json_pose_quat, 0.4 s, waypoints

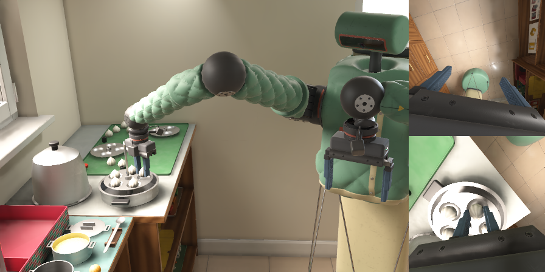R 451 -689 85, 0 0 -100, 9 100 0, 30. L 686 133 323, 0 0 -100, 0 -100 0, 110. Base. Camera 1647 388 830, -77 -52 -36, -54 84 -5
{"right": {"position": [0.451, -0.689, 0.085], "rotation": [0.000, -0.046, -0.999, -0.001], "gripper": 0.030}, "left": {"position": [0.686, 0.133, 0.323], "rotation": [0.000, -1.000, 0.000, 0.001], "gripper": 0.110}, "base": [0.000, 0.000, 0.000]}

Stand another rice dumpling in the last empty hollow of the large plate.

{"right": {"position": [0.451, -0.689, 0.077], "rotation": [-0.001, -0.045, -0.999, 0.001], "gripper": 0.045}, "left": {"position": [0.686, 0.134, 0.322]}}
